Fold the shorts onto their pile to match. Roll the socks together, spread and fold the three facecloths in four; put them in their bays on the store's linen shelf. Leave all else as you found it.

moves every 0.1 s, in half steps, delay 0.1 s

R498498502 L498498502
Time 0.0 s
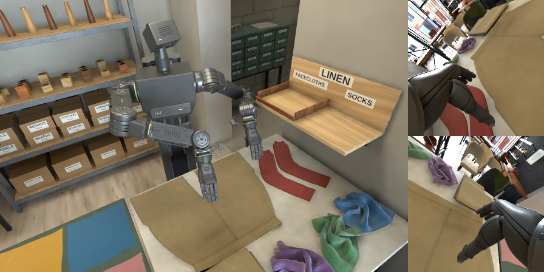C536 R494681409500600500520500402080t513490603i518589604m503590605r489590602l476588586e417614438 L543693476500600500480500598081t513510603i518411604m503411605r489410602l476412586e547666572

hold
R499502506505502497500
R499508514511504494500e498502500
R501514523521510490500e500502500
R503518533532514486500e498500500
R507520542541520480500e496500499
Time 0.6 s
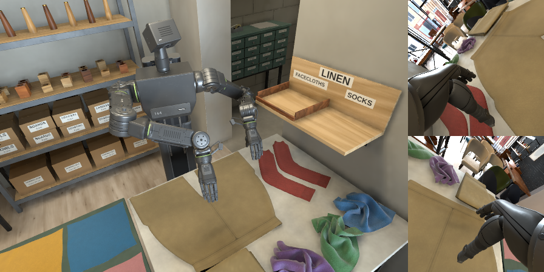C536 R495682411503600507517506402080t513490603i518589604m503590605r489590602l476588586e416615438 L543693476500600500480500598081t513510603i518411604m503411605r489410602l476412586e547666572

R513520552553526475500e494502499
R519516562560532468500e490502498
R526508567569540464500e495504497
R534496569576548459500e491506496
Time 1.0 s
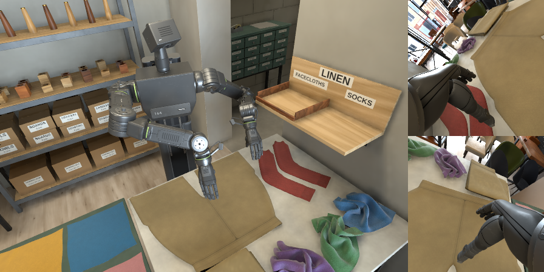C536 R498686420520592533506532406080t513490603i518589604m503590605r489590602l476588586e415615438 L543693476500600500480500598081t513510603i518411604m503411605r489410602l476412586e547666572

R543482565585558457500e488504497
R551466556590566454500e486506497
R558450541597576452500e488502497
R563434520601586450500e484506497
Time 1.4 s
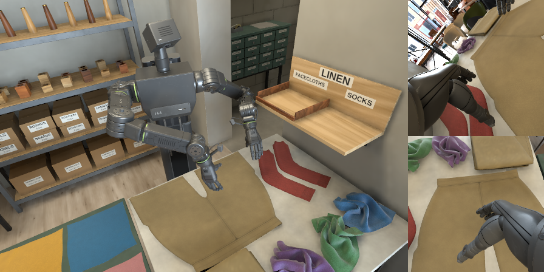C536 R505683430548567556493567426080t513490603i518589604m503590605r489590602l476588586e414615438 L543693476500600500480500598081t513510603i518411604m503411605r489410602l476412586e547666572

R563422491605594451500e484508497
R558414461607602452500e487508495
R548412429610610455500e484504497
R534418399614616457500e484506497
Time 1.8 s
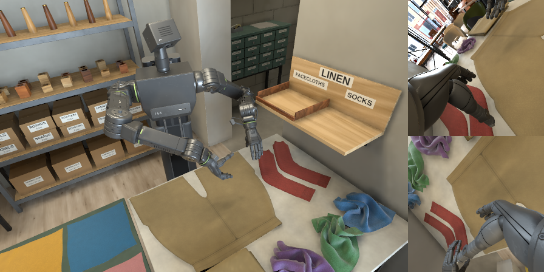C536 R518669429591512541493599487080t513490603i518589604m503590605r489590602l476588586e411616437 L543693476500600500480500598081t513510603i518411604m503411605r489410602l476412586e547666572

R513432374615620460500e480510496
R491452355616622464500e480512496
R466474347618622466500e482508496 Le500500498
R446498347619622471500
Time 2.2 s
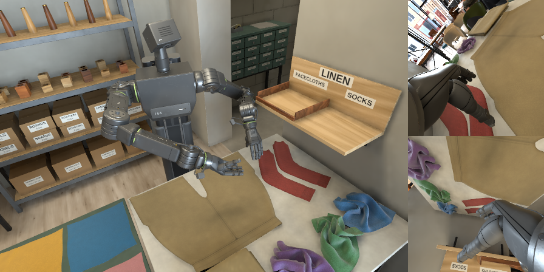C536 R522658411598486483519590538080t513490603i518589604m503590605r489590602l476588586e409616436 L543693476500600500480500598081t513510603i518411604m503411605r489410602l476412586e547666572

R427522357618618475500
R413544374617614479500
R403560399614608482500e486506497
R400570425612604484500
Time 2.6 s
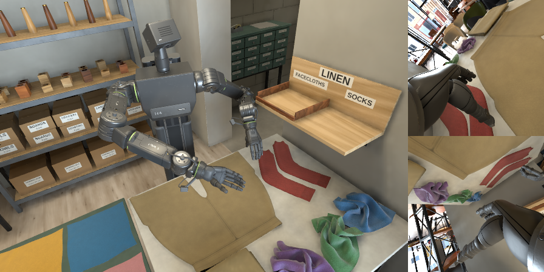C536 R509661383558512420569545557080t513490603i518589604m503590605r489590602l476588586e406617436 L543693476500600500480500598081t513510603i518411604m503411605r489410602l476412586e547666572

R402576452609596487500
R409576476603586488500
R421570497597578488500
R432560512588570491500e492502500
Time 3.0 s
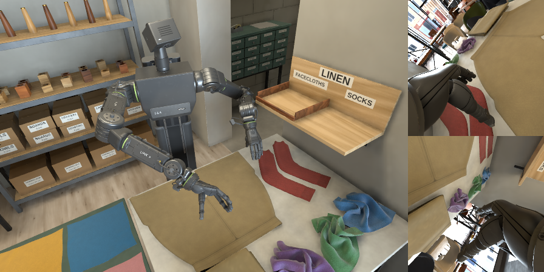C536 R493675374517559421595511529080t513490603i518589604m503590605r489590602l476588586e404618435 L543693476500600500480500598081t513510603i518411604m503411605r489410602l476412586e547665572

R441552524582560491500e492500500
R452542531572552491500e494500499
R463532531561542493500e494504499
R473524529550534495500e496502501
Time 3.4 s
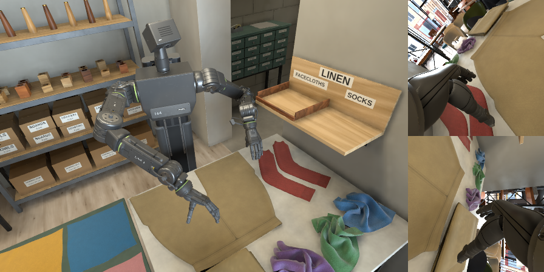C536 R484684377500585448600501501080t513490603i518589604m503590605r489590602l476588586e403618435 L543693476500600500480500598081t513510603i518411604m503411605r489410602l476412586e547666572

R480516526540526496500
R487510520529518496500
R491504512
hold
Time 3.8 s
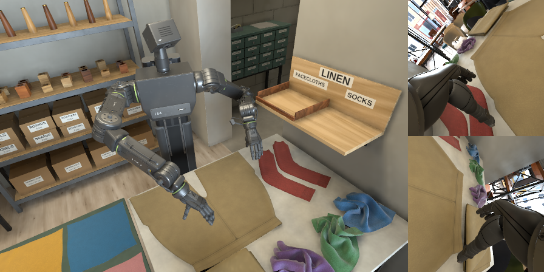C536 R480688383495596473599500483080t513490603i518589604m503590605r489590602l476588586e402619435 L543693476500600500480500598081t513510603i518411604m503411605r489410602l476412586e547666572

hold
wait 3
R497498503
hold
R495496503
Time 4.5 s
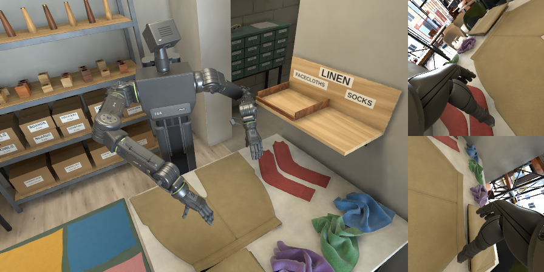C536 R480688383495597474598500482080t513490603i518589604m503590605r489590602l476588586e401619435 L543693476500600500480500598081t513510603i518411604m503411605r489410602l476412586e547666572

hold
R497498503500502500500
R497498503
hold
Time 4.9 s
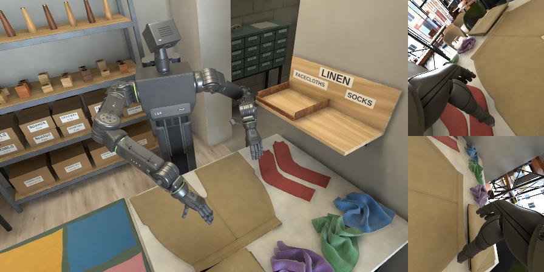C536 R480688383495597475598500482080t513490603i518589604m503590605r489590602l476588586e401618435 L543693476500600500480500598081t513510603i518411604m503411605r489410602l476412586e547666572

R498498502500500500500
R498508502e502510500 L498508502e500508498
R498524502e502526500 L498524502e500524498
R498544502e502544500 L498544502e500542500
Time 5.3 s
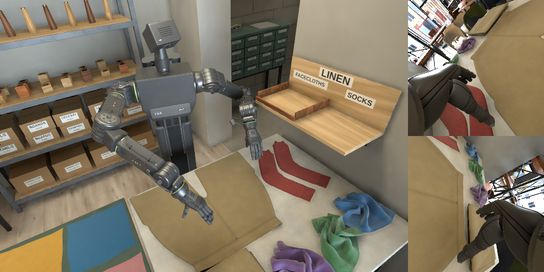C536 R480689383495597475598500482080t513490603i518589604m503590605r489590602l476588586e401619435 L543694476500600500480500598081t513510603i518411604m503411605r489410602l476412586e547667572

R498556502e502558500 L498556502e500554500
R498560502e502562500 L498560502e500558500
R498554502e500558500 L498554502e502556498
R498538502e500544500 L500538502e503544497
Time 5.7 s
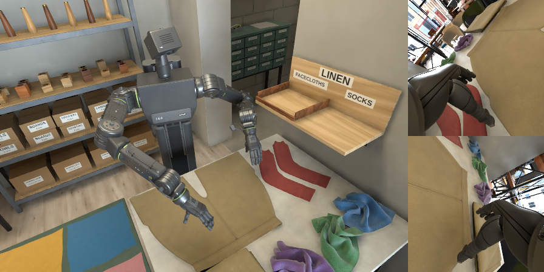C536 R480699383495597475598500482080t513490603i518589604m503590605r489590602l476588586e401628435 L543704476500600500480500598081t513510603i518411604m503411605r489410602l476412586e547676572

hold
hold
L498500502
hold
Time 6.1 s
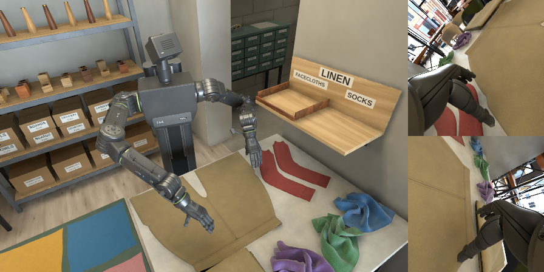C536 R480701383495597475598500482080t513490603i518589604m503590605r489590602l476588586e401631435 L543706476500600500480500598081t513510603i518411604m503411605r489410602l476412586e547679572

hold
B500499503
B502496512
B504491525
B506487538
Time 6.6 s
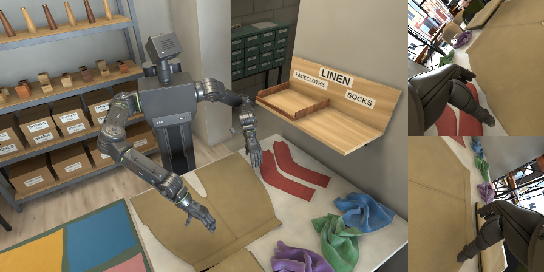C536 R484701384496597474599500485080t513490603i518589604m503590605r489590602l476588586e403631433 L544706478500600500477500597081t513510603i518411604m503411605r489410602l476412586e545679574

B507483550
B509479560
B510476569
B511475575
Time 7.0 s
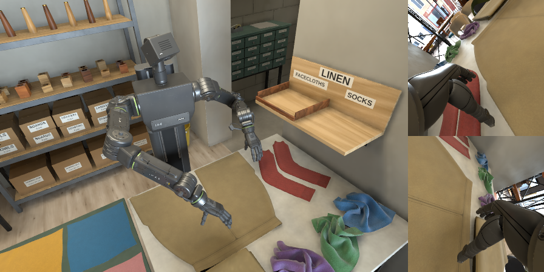C536 R501701387500597474600500502080t513490603i518589604m503590605r489590602l476588586e414631422 L545706490500600500461500592081t513510603i518411604m503411605r489410602l476412586e530679585

B512474579
B513473580
B513473579
B512474575
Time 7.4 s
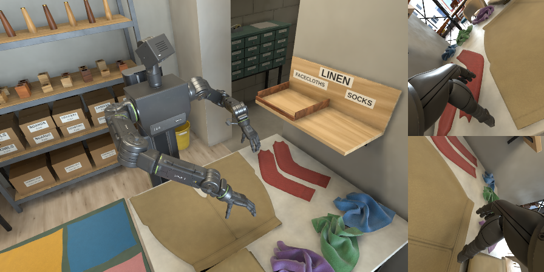C536 R522701395505597475598500522080t513490603i518589604m503590605r489590602l476588586e428631414 L545706505500600500443500582081t513510603i518411604m503411605r489410602l476412586e514679594

B510477569
B509479561
B508483552
B506486540
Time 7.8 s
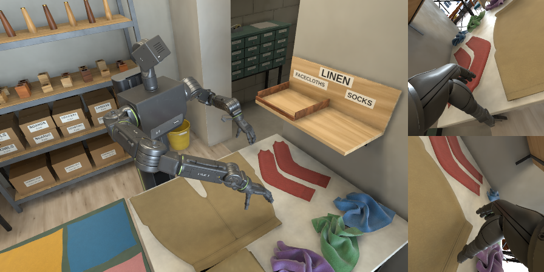C536 R542701408511597476591500541080t513490603i518589604m503590605r489590602l476588586e448631406 L541706520500600500427500569081t513510603i518411604m503411605r489410602l476412586e489679601

B504491527
B502495513
hold
hold
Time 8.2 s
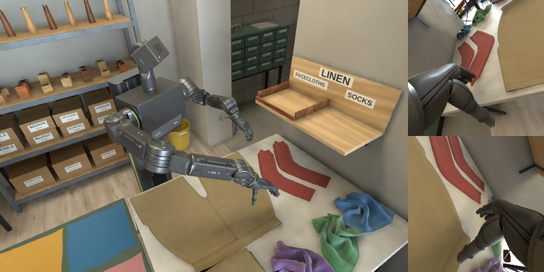C536 R546701411512597477589500546080t513490603i518589604m503590605r489590602l476588586e453631405 L540706524500600500424500565081t513510603i518411604m503411605r489410602l476412586e484679602

R498500500i500499500m500499500r500499500 L499498496500508500500m500501500r500501500e513488505
Rt500502501i500498501m500498500r500498500l500499501 L498498489500516500500t500498501i500502501m500502500r500502500l500501501e523478509
R498504498t500506502i500497501 L496498483500526500500t500495501i500503501e532470511
R498506498t500502501i500498501m500498500r500498500 L495500478500534500500t500498501i500502501m500502500r500502500
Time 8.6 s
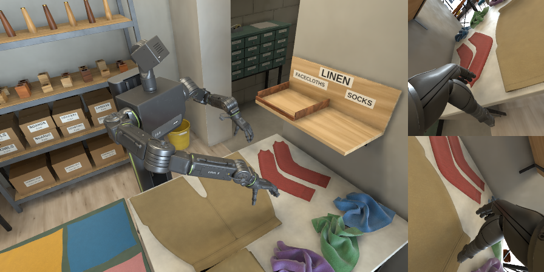C536 R546701411512597477589500546080t513490604i518588605m503588605r490588602l476587586e452631405 L540706523500600500427500569081t513510604i518412605m503412605r489411602l476413586e485677602

R500506498t500503501i500497501m500499500l500499501 L495500476500538500500t500495501i500502500l500501501
R501506496t500501500i500499500m500497500r500498500 L497500477500540500500t500490502i500504501m500503500r500502500l500502501
R501506496502498500500t500505501i500499500m500499500l500498501 L497500475498540500500t500499500i500499500m500501500
R499508496t500501500m500498500r500498500 L495500476498540500500t500493501i500501500m500503500r500503500l500502501
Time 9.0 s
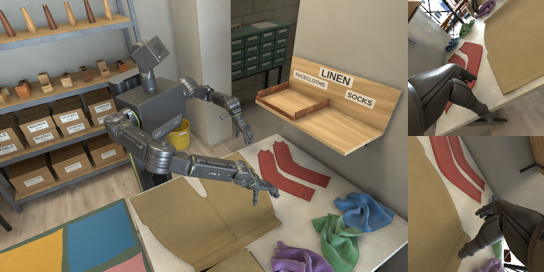C536 R547702411512597477589500546078t513495605i518584606m503586605r490586602l476585587e453632405 L539706519500600500443500582073t513502605i518418606m503414605r490414602l477416588e491673604

R499508496t500503500i500499500r500498500l500499501 L495500476500540500500t500504499i500496499m500502500r500502500
R499508496t500508501i500495501m500497500r500497500l500499500 L493500476500540500500t500500501i500498499r500503500
R501508496t500499500i500499500m500499500r500498500 L495502476500540500500t500487502i500505501m500505500
R500508498t500506500i500496500m500497500r500498500l500499501 L495502476500542498500t500500499i500501499m500503500r500502500l500501500
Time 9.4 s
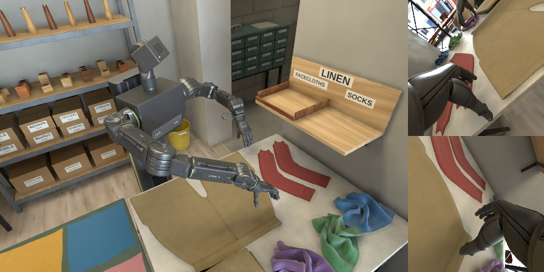C536 R547704410512597478588500547070t513500606i518581606m503584605r490583602l477582588e453635405 L539707515500600500466500594069t513499606i518418606m503417605r490417602l477418589e499667603

R500508498t500497499i500500499 L495502478498542500500t500501500i500501500m500501500
R500508498t500503500i500499500r500498500l500498501 L493502478500540500500t500493500i500504500m500503500r500502500
R501508496t500514500i500492501m500494500r500498500 L493502478500540500500t500503498i500501499m500501500
R501510496502498500500t500499500i500499500m500499500r500497500 L493502478500540500500t500497500i500502500m500503500r500503500l499499500
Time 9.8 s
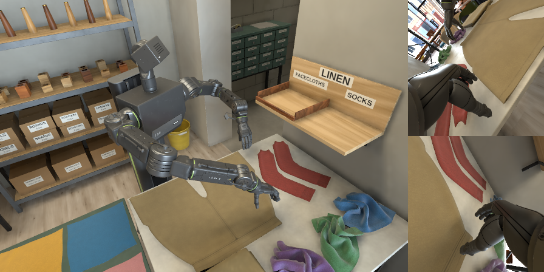C536 R548706410512597478588500547063t513504605i518579606m503580605r490581602l477581589e453637406 L538708511500600500488500599060t513494606i517422606m503421605r490419602l478421590e506663602

R499510496t500504500i500496500m500498500 L492504480500540500500t500509498i500497499m500501500
R498510498t500493499i500502499m500499500r500498500l500499501 L492502480498540500500t500503499i500499500r500502500
R498508498t500499499 L492504480500540500500t500494500i500504500m500502500
R500508498t500507500i500497500m500496500r500498500l500498501 L490502479500540500500t500501500i500501500r500502500l500501500
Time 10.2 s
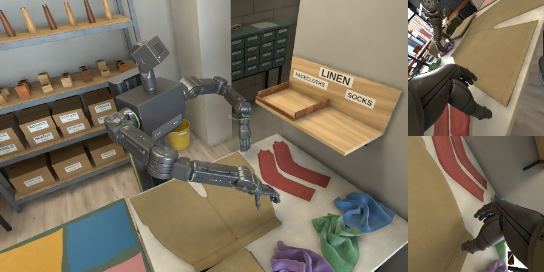C536 R548708409511597479588500548062t513503605i518577605m503578605r490579602l477580590e454639406 L537708508500600500511500599064t513498605i517421606m503422605r490421602l477420590e514658599

R500508498t500500499i500499500m500499500 L490504479500540500500t500498500i500501500
R501508496502500500500t500506500i500495500m500497500r500498500l500498501 L490504479500540500500t500490500i500504500m500504500r500502500l500502501
R500508498t500496500i500501500m500499500 L489504477500540500500t500499499i500502499m500501500
R500508498t500498500i500501500r500498500l500498501 L487506477500540500500t500494500i500504500m500504500r500502500l500502501
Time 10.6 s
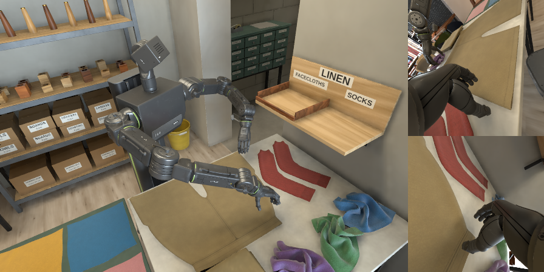C536 R549709409511597479588500548054t513508605i518574605m503576605r490577602l477578591e454641407 L536709505500600501530499595055t513492605i517425606m504425605r490423602l477422591e518658595

R500508498t500497500i500501500m500499500 L485506474498542500500t500504499i500500499m500501500
R500508498502500500500i500498500m500498500r500498500l500498501 L485508476498542500500t500502500i500501500r500502500l500502501e520536457
R500508498t500504500 L485508476500542500500e524524456
R500510498t500500499i500499500m500498500r500498500l500498500 L486510479500540500500t500500499i500502500r500502500l500502500e527514459
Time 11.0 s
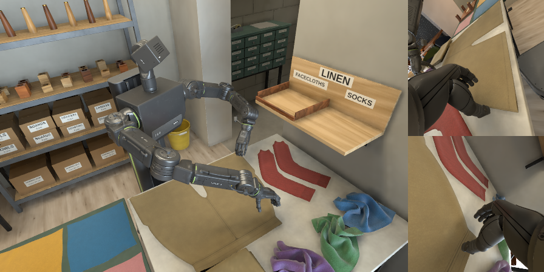C536 R549711408511597480588500548056t513505605i518574606m504574605r490575602l476576592e455643408 L534711500500600500553500585056t513495605i517426605m504427605r490425602l477424592e522665587

R500512498t500503500i500498500 L488512481500540500500t500494500i500504500m500502500e525512460
R498514498502500500500t500511500i500493500m500495500r500498500l500499500 L489514483500540500500t500499500i500502500r500502500l500501500e525510460
R500516498t500501500i500501500m500499500 L491516486500540500500t500499500r500502500e525506458
R501518496t500506500i500498500m500497500r500498500l500499500 L490518488500540500500m500502500r500502500l500501500e523506460
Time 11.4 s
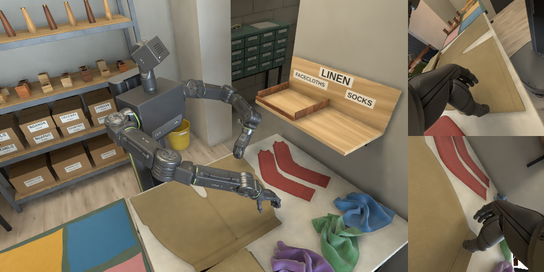C536 R550713408511598481588500548046t513512605i517570606m504571605r490573602l477574592e456645409 L533713498500600500569500573051t513492605i517429605m504428605r490427602l477426592e525667583

R503524497t500496500i500501500m500501500 L493522492500540500500m500501500e523504462
R503528497500500500500t500497500 L495528497500540500500e520504463
R500534498m500501500 L496532499500534500500e515506469
R500534498 L496532499500526500500e510508474
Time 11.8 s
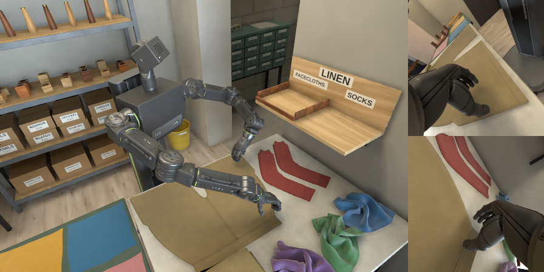C536 R551718407510598482588500548049t513509605i518571606m504571605r490571602l477573592e457650412 L532718496500600500585500553050t513492604i517429605m504429605r490429602l477427592e529667576

R498524500 L496524499500516500500i500501500e506506483
hold
hold
hold
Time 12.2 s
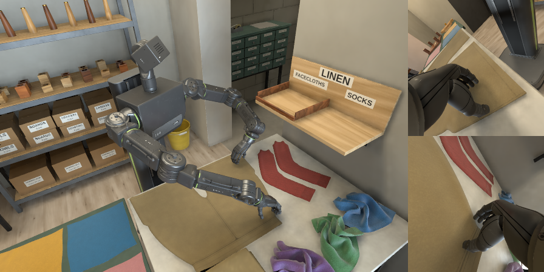C536 R551721407510598482588500548049t513509605i518571606m504571605r490571602l477573592e458653414 L532721496500600500588500547050t513492604i517430605m504429605r490429602l477427592e530668574

hold
hold
hold
R498498502
L498496502
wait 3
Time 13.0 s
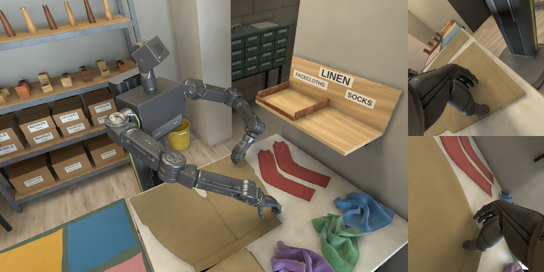C536 R551721407510598481588500548049t512509605i518571606m504571605r490571602l477573592e458653414 L532721496500600500588500547050t513492604i517430605m504429605r490429602l477427592e530668574

hold
R496500501 L498502500
R496502501 L498504500
R496504501 L498506500
R496504499 L496506499
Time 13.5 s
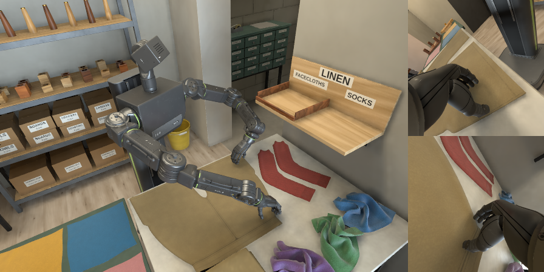C536 R551721407510598481588500548049t513509605i518571606m504571605r490571602l477573592e458653414 L532721496500600500588500547050t513492604i517430605m504429605r490429602l477427592e530668574

R498504500 L496506499
R498506500 L498506500
R498506500 L498504500
R496506499 L498504500
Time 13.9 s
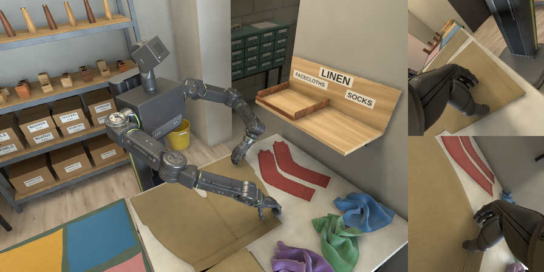C536 R551722407510598482588500548049t512509605i518571606m504571605r490571602l477573592e459654415 L532722496500600500588500547050t513492604i517430605m504429605r490429602l477427592e530668574

R496506499 L498504500
R496506499 L498506502
R496506499 L498506502
Rt500499500 L498506500
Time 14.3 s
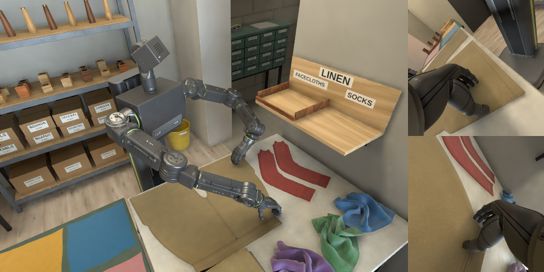C536 R552723407511598482588499548050t513509605i518571606m504571605r490571602l477573592e459655416 L532723496500600500588500547050t513492604i517430605m504429605r490429602l477427592e529669573

L498506498
L498506500
R496504499 Li500499500
L500504500
hold
Ri501500499
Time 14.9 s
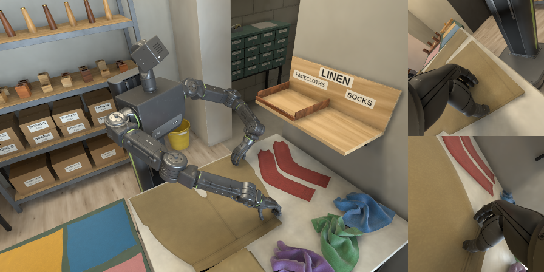C536 R551723407511598482588499548050t512509605i518571605m504571605r490571602l477573592e459655417 L532724496499600500588501547050t513492604i517430605m504429605r490429602l477427592e529669573

Lm500500501
hold
Rt501498499i500499500
Li501499501
Rt500503500i500497501m500499500r500495500l500495500 L498504500t500496500i500502500r500505500l500505500
R495502497t501512500i500492501m500496500r500493500l500493500 L496504499t500489500i500506500m500503500r500507500l500506500
R493504496t502524497i500486499m500493499 L495504497t501477496i500512498m500506499l500505500
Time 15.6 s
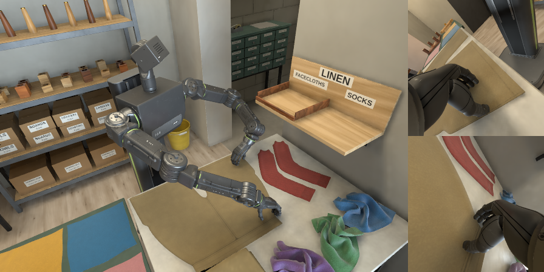C536 R551723407511598482588499548047t512511604i518570605m504570605r490567602l477568592e459655417 L532724496499600500588501547046t513489604i518431605m504430605r490433602l477432592e529669573

R491504496t503535490i500479497m500490498r500496500l500497500 L493504496t503465489i500520496m500511498r500504500l500503500
R491504496t503534486i499477494m500488497r500494500l500495500 L493504496t504466486i500523495m500513498r500505500l500505500
R489504495t502517494i499485497m500490499r500492500l500492500 L492502498t502482493i500516497m500510499r500507500l500508500
R489500495t500504499i500493499 L492502498t500500502i499507499m500507500r500508500l500509500
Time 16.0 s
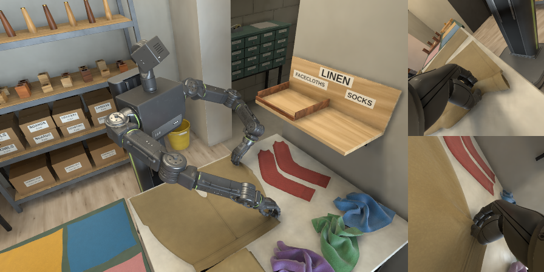C536 R551724407511598482588499548001t514542596i517553603m504558603r490562602l476563592e459655416 L531724496499600500588501547004t515459597i518445603m504441603r490438602l477436592e529669573

R489502494t500492504i500499500m500500501r500499500l500499500 L492502498t499505504i499506500r500508500l500508500
R489504495t499482507i500504502m500503502 L491504496t499505504i500504500m500501501r500505500l500504500
R491504496t498479507i500506502m500504502r500502500l501503500 L491504496t499509504i500500501m500499501r499500500l500499500
R489504495i501504502m500500501r500499500l501499500 L491504496t499511503i500496501r500497500l500497500
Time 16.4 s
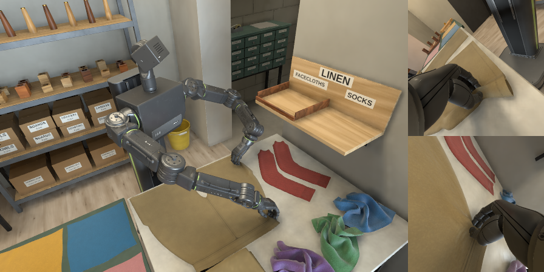C536 R550723406511598482588499548016t513528603i517554604m504558605r490559602l477561592e457655414 L530724495500600500588500547009t513468602i517448604m503445604r490446602l477444592e529670573

R491506494i501504501m500499500 L491504496t499511502i500495501m500498501l500497500
R489506494t500500501i500502501m500499500r500495500l500495500 L493504496t499507502i501496502m500501502r501500500l501500500
R489506495t501508498i500497499m500499499r500494500l500494500 L493504496t500503501i501497501m500498501r500502500l500503500
R489506495500500502500t502520494i500491498m500496499 L493504496t501490498i500503500m500501500r500505500l500505500
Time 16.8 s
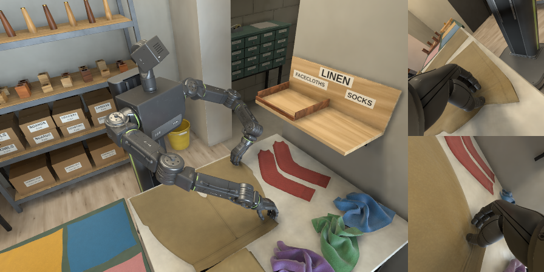C536 R549723405511598482588499548019t513525604i517557605m504557605r490555602l477556592e456654413 L529724495500600500588500547016t513475604i518447605m503446605r490444602l477443592e529670573

R489506495t504530486i500483494m500492497 L491506496t502477492i499510497m500504499r499505500l500505500
R489504495t504531482i499481493m500490497 L491504496t504466483i499516493m500508497
R489504495i499483493m500491497r500498500l500498500 L491502496t505468481i499518492m500509497r500503500l500502500
R489504494t504522486i499482493 L491504496l500502500
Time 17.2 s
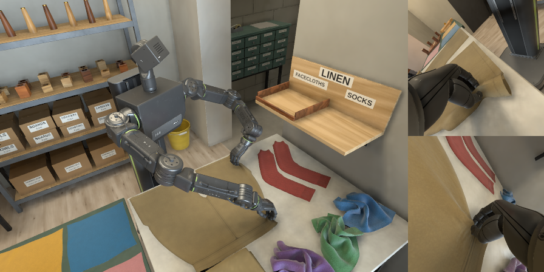C536 R548723405510598482588500548000t513543598i517552604m503552604r490552602l477553592e456654411 L528724494500600500588500547000t513462601i516449604m503450603r489449602l477448592e529670573

Ri500480492m501492497r500497500l500497500 L491504496i501520491r500502500l500502500
R489504494t505520487m501491497l500497500 L491504496i503521491m501507497r500502500l500502500
R489506494t505520486i500479491r500498500 L491504496t505474483r500502500l500502500
Rt505521486i500478491m500490496r500498500l500498500 Li500522491m501507497r500502500
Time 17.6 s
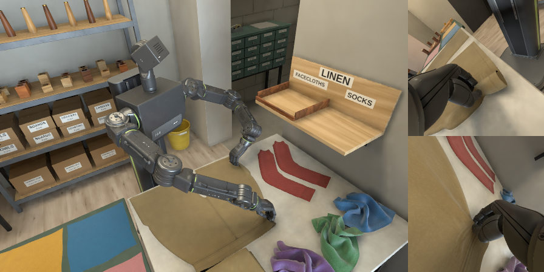C536 R547723404510598482588499548000t513543598i517552605m504551604r490549602l477550592e455654410 L527724494500600500588500547000t514461600i517448605m503451603r489452602l477450592e529670572

R493504496i500478491 Lm500507497
Lt503474483i499523490m500508497l500501500
R495504497t506522486i502477491m501490496r500498500l500499500 Lr500502500l500502500
Rt505522485i501477490 L498504502m501508497
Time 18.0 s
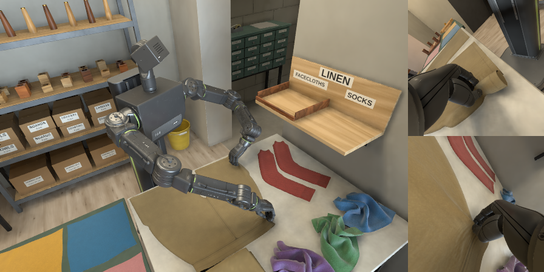C536 R546723404510598482588499548000t513543599i516552605m503551604r490547602l477549592e454654410 L526723493499600500588501547000t515460600i518448605m503452603r489453602l477452592e529671572

Rl500499500 Lt504473482i499524489
Rt505523484m501490495r500499500l500499500 L498504500t504473482l500501500
Lm500508496
Lr500501500
hold
Ri499476489
Li500525489
L498502500
R491496496 L497486497e506488501
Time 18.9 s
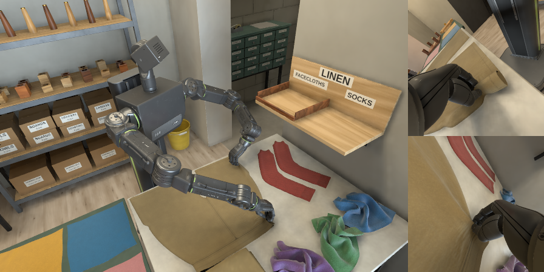C536 R546723404510598482588499548000t514544599i517552605m504550605r490546602l477547592e454654410 L526723493499600500588501547000t514460601i517448606m503452604r489455603l477454592e529671572

R485486493 L493468496m501509496l500501500e514474503
R478470489 L487442493t504472481r500501500e524454503
R472456488 L479422491500498498500e526446504
R469448485 L474412490i499526488e527442500
